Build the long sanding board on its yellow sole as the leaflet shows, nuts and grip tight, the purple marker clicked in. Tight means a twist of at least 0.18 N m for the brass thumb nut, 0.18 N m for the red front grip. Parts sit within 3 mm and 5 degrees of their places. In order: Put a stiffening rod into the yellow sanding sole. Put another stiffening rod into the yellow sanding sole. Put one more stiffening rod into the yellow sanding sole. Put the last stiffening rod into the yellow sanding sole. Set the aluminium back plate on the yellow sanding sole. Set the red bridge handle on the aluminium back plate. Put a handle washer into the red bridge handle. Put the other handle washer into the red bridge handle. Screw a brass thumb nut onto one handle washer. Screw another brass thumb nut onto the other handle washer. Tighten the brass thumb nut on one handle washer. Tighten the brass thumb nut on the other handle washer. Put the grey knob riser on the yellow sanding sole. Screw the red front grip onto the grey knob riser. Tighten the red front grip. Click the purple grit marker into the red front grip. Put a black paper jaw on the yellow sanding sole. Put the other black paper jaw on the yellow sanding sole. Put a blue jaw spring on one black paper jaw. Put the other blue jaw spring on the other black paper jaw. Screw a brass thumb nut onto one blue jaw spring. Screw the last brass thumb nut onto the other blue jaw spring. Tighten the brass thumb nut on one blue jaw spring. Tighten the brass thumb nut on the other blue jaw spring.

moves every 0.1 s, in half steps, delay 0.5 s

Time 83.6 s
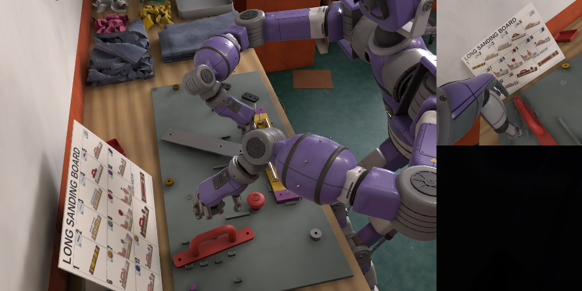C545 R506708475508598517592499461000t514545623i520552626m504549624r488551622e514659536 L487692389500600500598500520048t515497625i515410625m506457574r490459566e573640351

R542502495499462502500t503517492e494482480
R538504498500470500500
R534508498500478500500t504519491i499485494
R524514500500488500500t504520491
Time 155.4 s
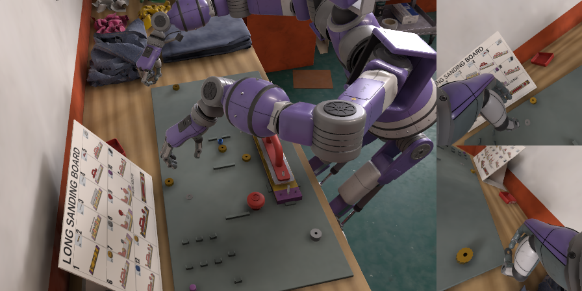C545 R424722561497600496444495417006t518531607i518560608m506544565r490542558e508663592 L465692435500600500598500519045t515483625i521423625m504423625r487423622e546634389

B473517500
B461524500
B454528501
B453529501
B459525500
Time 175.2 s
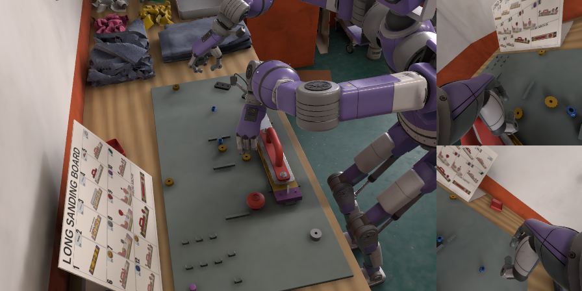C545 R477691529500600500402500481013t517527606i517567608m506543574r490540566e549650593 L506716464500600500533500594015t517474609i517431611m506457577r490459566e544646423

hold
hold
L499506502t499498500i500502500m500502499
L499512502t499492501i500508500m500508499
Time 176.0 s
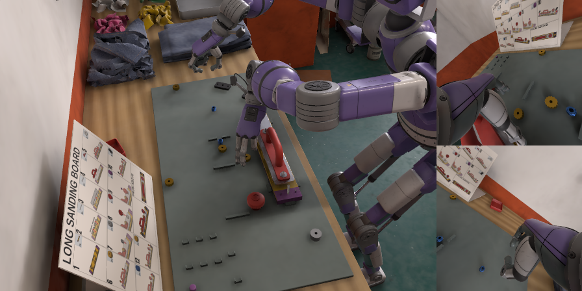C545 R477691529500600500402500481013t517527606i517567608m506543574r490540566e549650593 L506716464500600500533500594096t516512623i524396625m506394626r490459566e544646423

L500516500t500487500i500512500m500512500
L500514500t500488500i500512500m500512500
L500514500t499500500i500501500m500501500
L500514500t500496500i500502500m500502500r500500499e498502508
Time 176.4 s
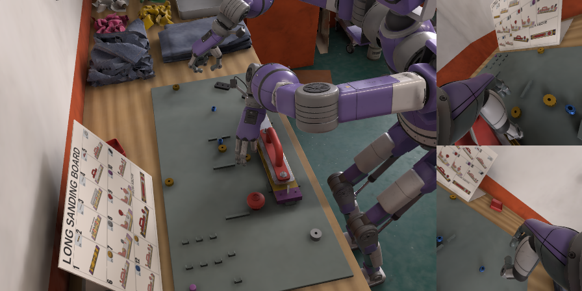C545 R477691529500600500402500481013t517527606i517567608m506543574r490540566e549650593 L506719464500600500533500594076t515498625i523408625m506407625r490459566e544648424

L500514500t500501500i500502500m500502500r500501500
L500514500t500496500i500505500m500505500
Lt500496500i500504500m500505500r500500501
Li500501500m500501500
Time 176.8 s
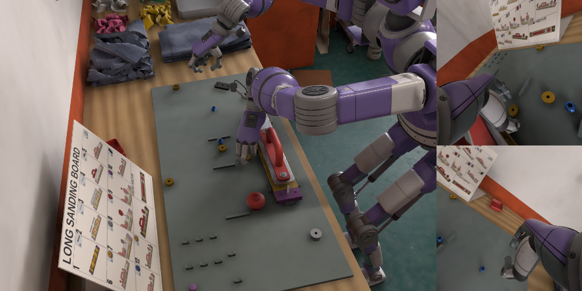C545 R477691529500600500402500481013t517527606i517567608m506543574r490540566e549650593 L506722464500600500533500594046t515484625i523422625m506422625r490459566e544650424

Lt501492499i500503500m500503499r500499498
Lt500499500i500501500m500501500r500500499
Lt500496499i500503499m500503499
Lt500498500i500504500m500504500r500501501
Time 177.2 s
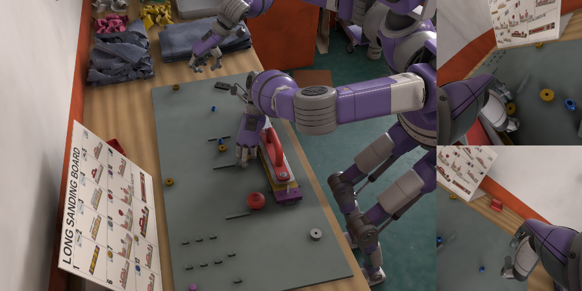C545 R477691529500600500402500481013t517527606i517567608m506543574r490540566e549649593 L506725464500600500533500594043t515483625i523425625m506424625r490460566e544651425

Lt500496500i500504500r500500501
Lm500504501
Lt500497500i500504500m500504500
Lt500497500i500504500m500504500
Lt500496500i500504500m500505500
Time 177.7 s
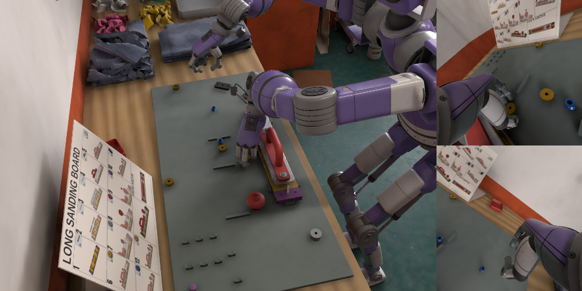C545 R477691529500600500402500481013t517527606i517567608m506543574r490540566e549649593 L506725464500600500533500594035t515478624i523428625m506427625r490460565e544651425

Li500504500m500504500
Lt499501500i500504500m500504500
Lt500499500i500501500m500501500
Lt500492498i500502499m500503499r500500499
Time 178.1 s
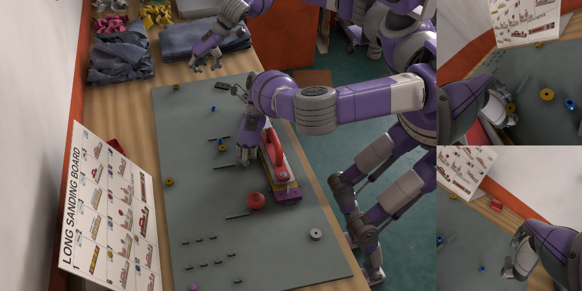C545 R477691529500600500402500481013t517527606i517567608m506543574r490540566e549649593 L506725464500600500533500594027t515474624i523432625m506432625r490460566e544651425

Lt501484496i499504499m500505498r500500497
Lt502482495i499507498m500507497
Lr500500497
Lt502484495i499509497m500509496r500500497
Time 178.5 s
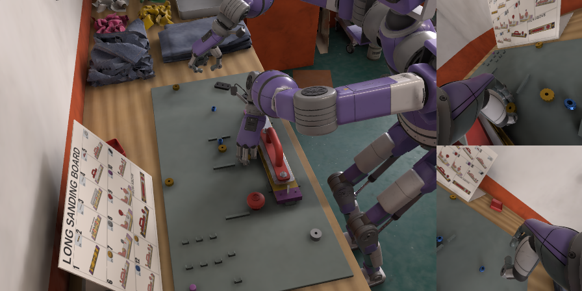C545 R477691529500600500402500481013t517527606i517567608m506543574r490540566e549649593 L506725464500600500533500594021t515472625i524436626m506436625r490460566e544651425

hold
Lr500500497
hold
Lm499508497r500499497
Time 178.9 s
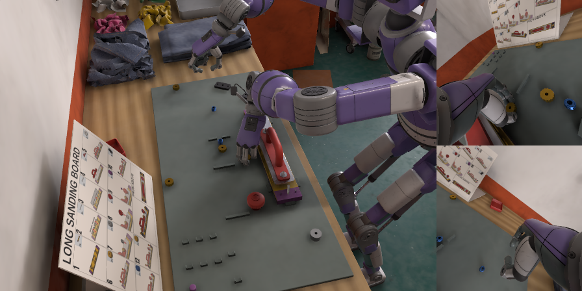C545 R477691529500600500402500481013t517527606i517567608m506543574r490540566e549649593 L506725464500600500533500594018t515470624i524436625m506436625r490460564e544651425

L500492500
L500480500
L500466500r500499498
L500460500
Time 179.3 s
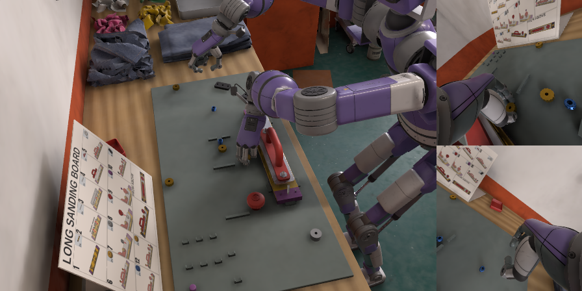C545 R477691529500600500402500481013t517527606i517567608m506543574r490540566e549649593 L506725464500600500533500594017t515470624i524437625m506437625r490460560e544651425

L498472499
L500490500
hold
hold
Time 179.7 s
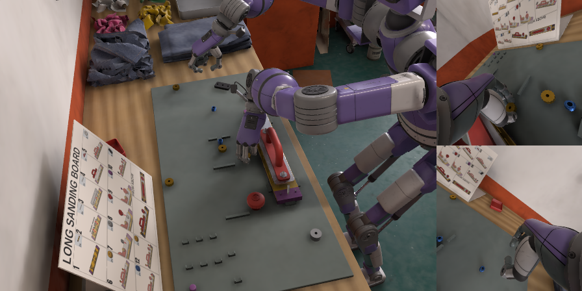C545 R477691529500600500402500481013t517527606i517567608m506543574r490540566e549649593 L506723464500600500533500594017t515470624i524437625m506437625r490459558e544650425

L496490480
L495478458
L506454439500502500500e518462440
L523436431500504500500e528432434
Re500498500 L540426431500506500500e540420428
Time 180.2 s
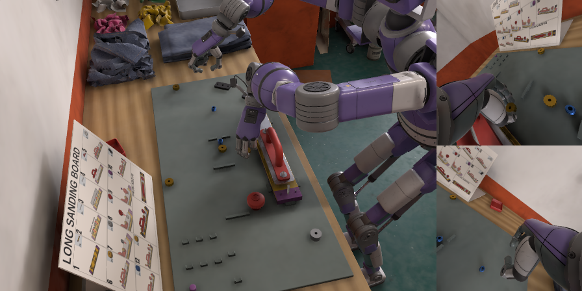C545 R477691529500600500402500481013t517527606i517567608m506543574r490540566e549649593 L506718464500600500533500594017t515469624i524437625m506437625r490458556e544647424

L554428435500506500500e547430425
L571444440498506499500e552432434
L579464448498504499500e550446444
L576508469499502497500e530486463
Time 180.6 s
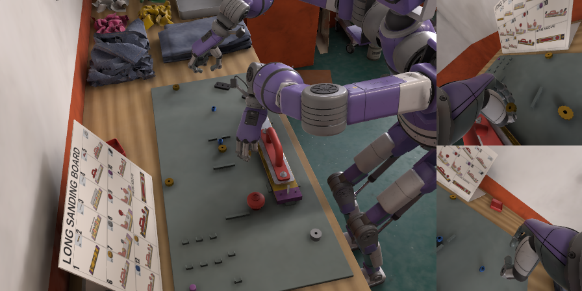C545 R477692529500600500402500481013t517527606i517567608m506543574r490540566e549650593 L507711455500600500534500594017t515469624i524437625m506437625r490458556e546643417

L562534484
L537544495
L517534501
L505520502
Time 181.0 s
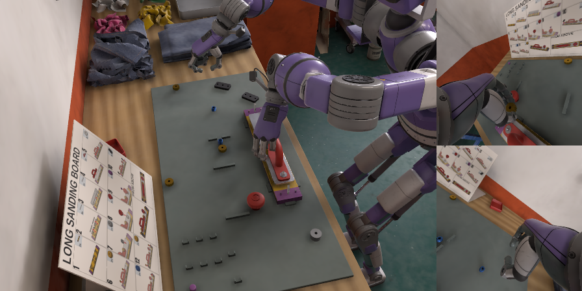C545 R478692529500600500402500481013t517527606i517567608m506543574r490540566e549649593 L519698442499600500539500592017t515469624i524437625m506437625r490458556e556628402

L502508501
hold
hold
L500506500500502500500
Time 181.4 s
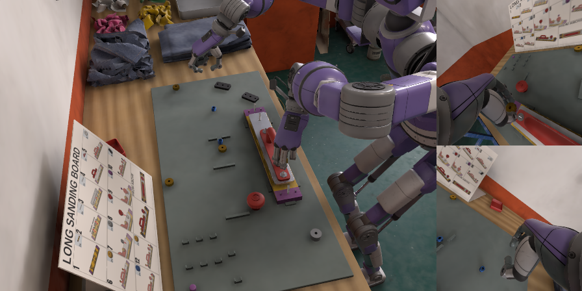C545 R477691529500600500402500481013t517527606i517567608m506543574r490540566e549650593 L530704439500600500539500592017t515469624i524437625m506437625r490458556e560628396

L499514502
L499522502
L500524500
L500524500
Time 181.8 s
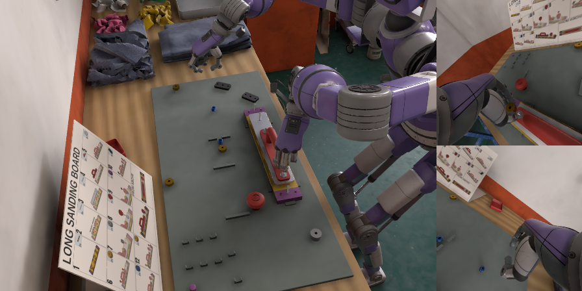C545 R477691529500600500402500481013t517527606i517567608m506543574r490540566e549650593 L530706439500600500539500592017t515469624i524437625m506437625r490458556e559629396

L500522500
L500516500
L500510500
L500506500
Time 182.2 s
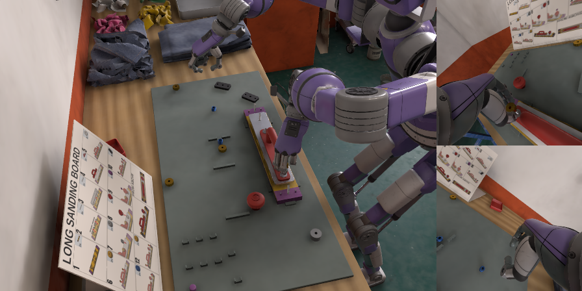C545 R477691529500600500402500481013t517527606i517567608m506543574r490540566e549650593 L530709439500600500540500592017t515469624i524437625m506437625r490458556e558631397

hold
hold
Rt500500501i500501502m500500501
Rt501494509i499509511m499501510
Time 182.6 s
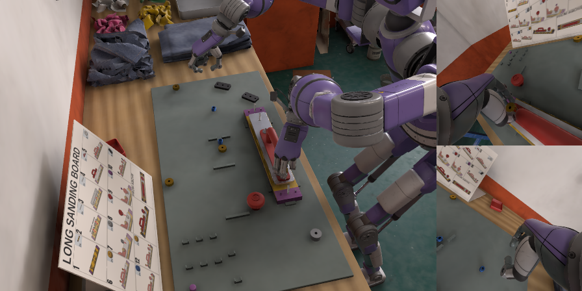C545 R477691529500600500402500481013t517527606i517567608m506543574r490540566e549650593 L530713439500600500540500592017t515469624i524437625m506437625r490458556e557634397

Rt500480517i501523517m498515535
Rt500469516i505533514m499537547
Rt498469508i505528505m499558539
Rt499479501i506515499m502545518
Rt498490499i503505499m502527502
Rt499496499m502512499
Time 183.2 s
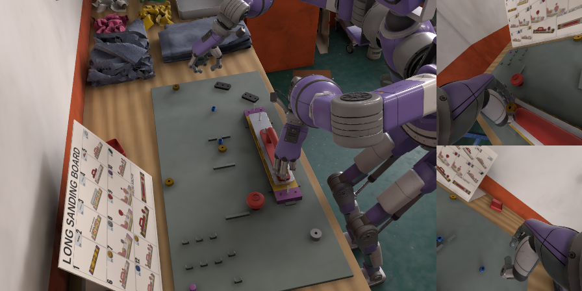C545 R478691529500600500402500481015t517526608i517569612m506543576r490540566e549650593 L530714439500600500540500592017t515469624i524437625m506437625r490458556e557635397

hold
Rm500504500
hold
R502500492t500509501i500492501m500494500
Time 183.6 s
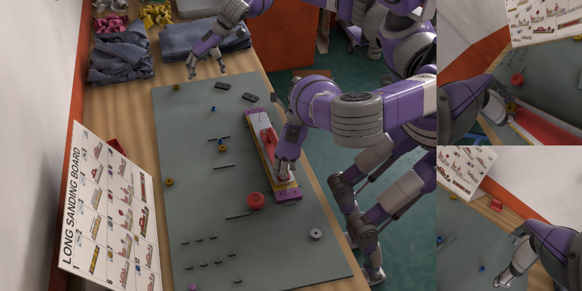C545 R478691529500600500402500481091t516492624i522603625m505594626r490540566e549650593 L530714439500600500540500592017t515469624i524437625m506437625r490458556e557635397

R505500476500498500500t500515501i500487501m500488500
R508502453500492500500t500516501i500486501m500487500
R513506429500484500500t500513500i500489500m500488500 Lt503484495i498509497m501508497r500499500
R517510409500476500500t500513500i500489500m500488500e465500462
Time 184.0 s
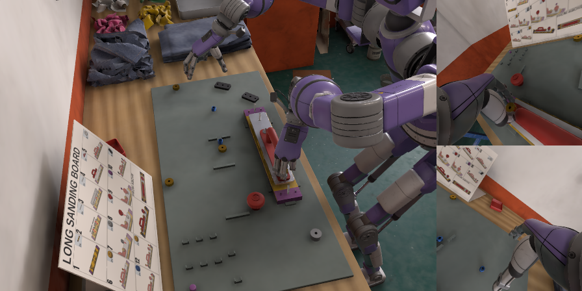C545 R478691529500600500402500481096t515488623i523606624m507606625r490540566e549650593 L530714439500600500540500592017t515469624i524437625m506437625r490458556e557635397

R520514399500468500500t500515500i500489500m500488500e462500454
R519520396500462500500i500489500m500488500e462506452
R518526398500460500500t500504500i500490500m500489500
R520534399500458500500t500502500i500495500m500495500
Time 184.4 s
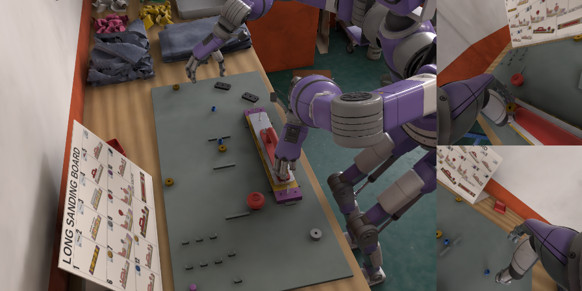C545 R479692522500600500403500477075t515503624i523592626m506594625r490540566e546650591 L530714439500600500540500592017t515469624i524437625m506437625r490458556e557635397

R517538405500456500500t500502500i500496500m500496500
R516550413498458499500t500503500m500499500r500500499
R514564425498462499500t499500500r500501500e480530453
R512568446497472501500t500502500i500499500m500499500r500500499e488532464
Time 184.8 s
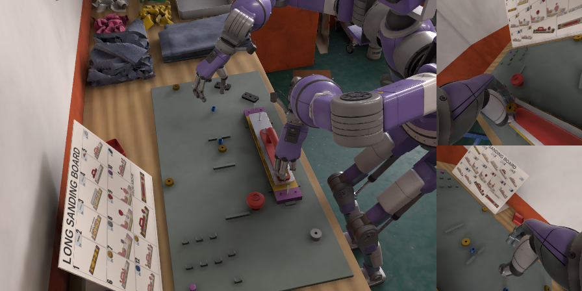C545 R483695501500600500411500454046t515518624i523578626m506580625r490540566e539650581 L530714439500600500540500592017t516470624i523437625m507437625r490457556e557634397

R504562471499484502500t499500500i501500500r500500501e495528478
R501548487
R501524498i500501500
hold
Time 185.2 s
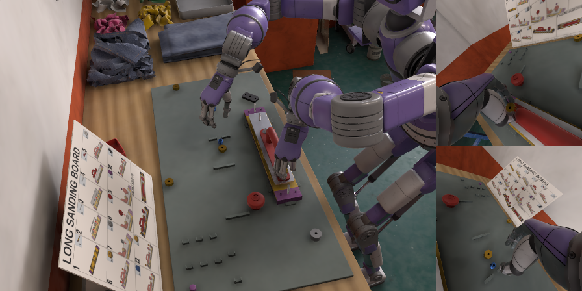C545 R487704481501600500429501430039t515520624i523573626m506574625r490540566e532655570 L530714439500600500540500592017t516470624i523437625m507437625r490457556e557634397

hold
R500500500
R500508500
R498524499
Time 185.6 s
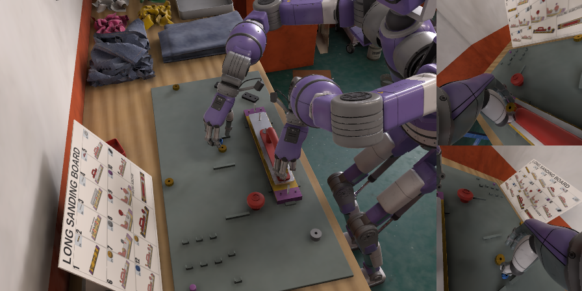C545 R488716475500600500437500422038t515520624i524573626m506574625r490540566e530661564 L530714439500600500540500592017t516470624i523437625m507437625r490457556e557634397

R497536501
R499540502
R499532502
R500522500
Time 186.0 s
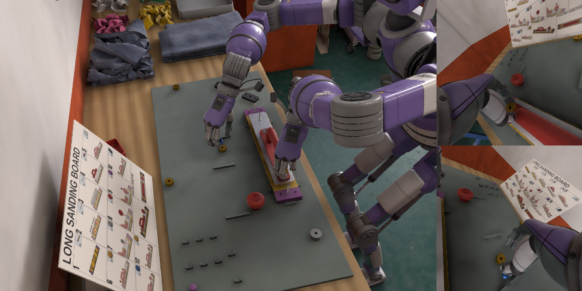C545 R488716475500600500437500423038t515520624i523574626m506574625r490540567e530662564 L530714439500600500540500592017t516470624i523437625m507437625r490457556e557634397

R500514500
hold
hold
hold
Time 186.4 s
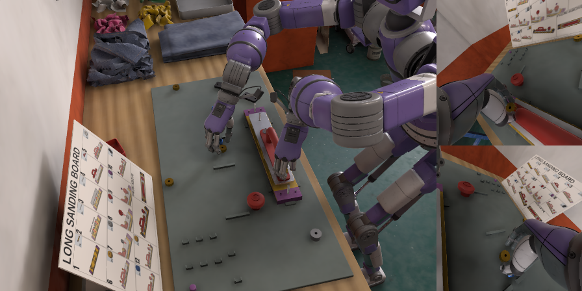C545 R488723475500600500437500423038t515520624i523574626m506574625r490540567e531665563 L530714439500600500540500592017t516470624i523437625m507437625r490457556e557634397

Rt500505500i500494500m500495500
hold
Rt500505500i500494500m500495500
Rt500505500i500494500m500495500
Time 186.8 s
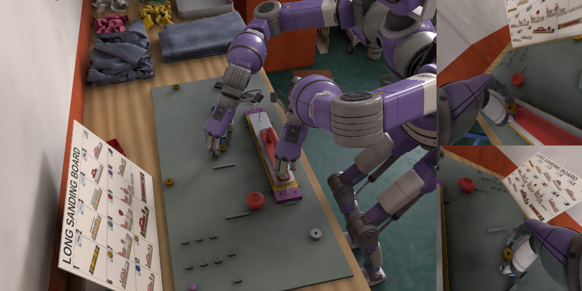C545 R488726475500600500437500423038t515520624i523574626m506574625r490540567e531667563 L530714439500600500540500592017t516470624i523437625m507437625r490457556e557634397

Rt500504500i500494500m500495500
Rt500504500i500494500m500495500
Rt500505500i500494500m500495500
Rt501500500i500499500m500495500
Rt501503499i500497499m500499499r500500499
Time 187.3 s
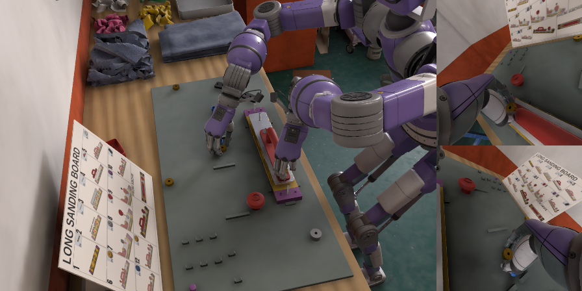C545 R488725475500600500437500423028t515525624i523567626m506568625r490540567e531667563 L530714439500600500540500592017t516470624i523437625m507437625r490457556e557634397

Rt501510497i499494498m500497498r500500498
Rt501517495i499491497m500495497r500500497
Rt501514496i499493497m500496498r500500497
Ri499492498m500495499r500500497
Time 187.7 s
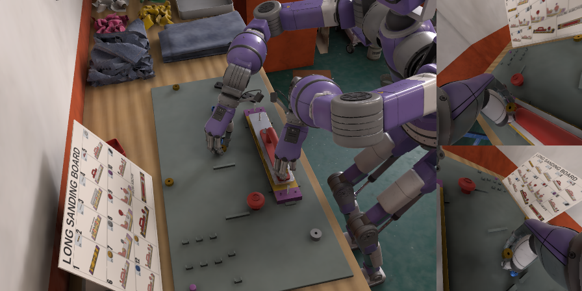C545 R488725475500600500437500423020t515528625i524562626m506563626r490540567e531667563 L530714439500600500540500592017t516470624i523437625m507437625r490457556e557634397

Rm499495498r500500497
R500496500r500500497
R500488500
R499476502i498492497r500501497
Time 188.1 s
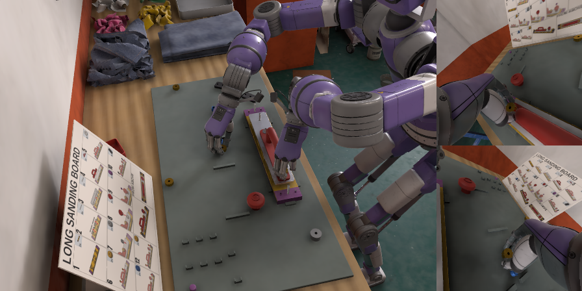C545 R488726475500600500437500423018t515529624i524561626m507563625r490540564e531667563 L530714439500600500540500592017t516470624i523437625m507437625r490457556e557634397

R499462502
R500462500
Rr500501498
R500494500t502513496m500495498
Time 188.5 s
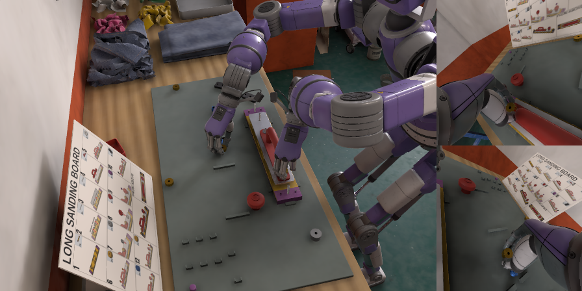C545 R488725475500600500437500423018t515529624i525561626m506563625r490540561e531666563 L530714439500600500540500592017t516470624i523437625m507437625r490457556e557634397

Rt502514496r500501498
Rm500494498r500501499
R508496502i498491497e500490504
R527488508t502515496
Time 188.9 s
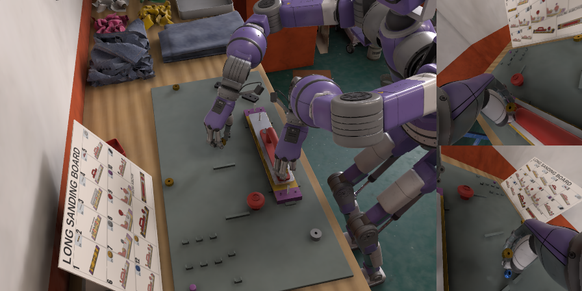C545 R488718475500600500437500423018t515529624i524561626m506562625r490541558e531664564 L530714439500600500540500592017t516470624i523437625m507437625r490457556e557634397

R550472512
R569452516
R579436519t502516495m500493497
R587426522t502517495i498490497
R585434521e514464533
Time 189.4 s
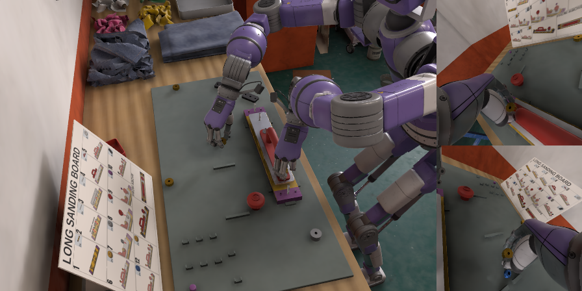C545 R488718475500600500437500423017t515529624i524561626m506562625r490543556e531663564 L530714439500600500540500592017t516470624i523437625m507437625r490457556e557634397

R581444519e513464530
R569474516
R549514513
R527540508
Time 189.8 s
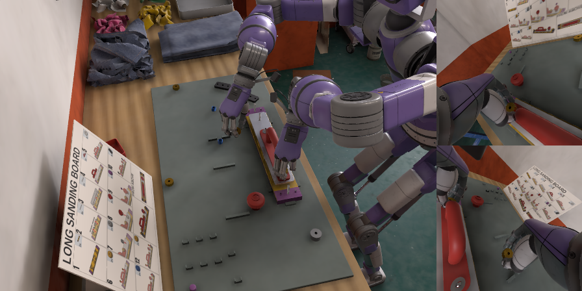C545 R502708479499600500437499423017t515529624i524561626m506562625r490543556e533659572 L530714439500600500540500592017t516470624i523437625m507437625r490457556e557634397

R512542503
R504530500
R500514500
hold
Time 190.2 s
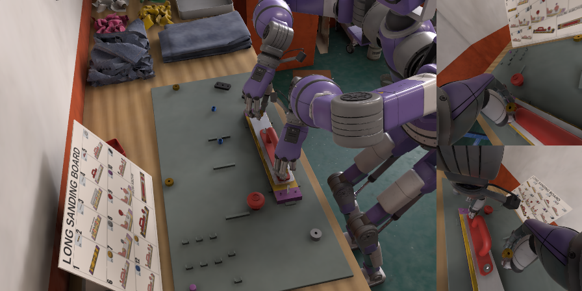C545 R518698483499600500437499423017t515530624i524561626m506562625r490543556e536653578 L530714439500600500540500592017t516470624i523437625m507437625r490457556e557635397

hold
hold
R498508499
R498516499
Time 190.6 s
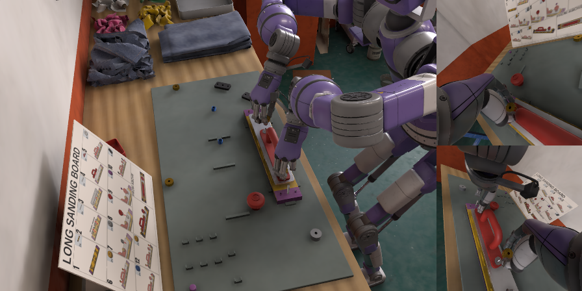C545 R522705484500600500437500423017t515530624i524561626m506562625r490543556e537657579 L530714439500600500540500592017t516470624i523437625m507437625r490457556e557635397

R500522500
R500526500
R500526500
R500524500
R500518500
